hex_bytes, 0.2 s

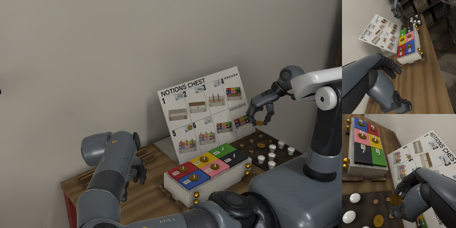R 346 792 1311, 0 100 1, -100 0 6, 25, tips 17 24 124, 25 67 125, 6 65 124, -13 42 59. L -112 727 845, 0 100 0, -43 0 -90, 66, tips 17 -6 124, 27 -88 125, 6 -88 125, -13 -40 67. Base. Camera 936, 0 50 87, 100 0 0

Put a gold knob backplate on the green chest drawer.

95E9A87FC8118137E6E5B800800800800800800800800800800800800800800800800800800509800800800800800800800800800800800800800800800
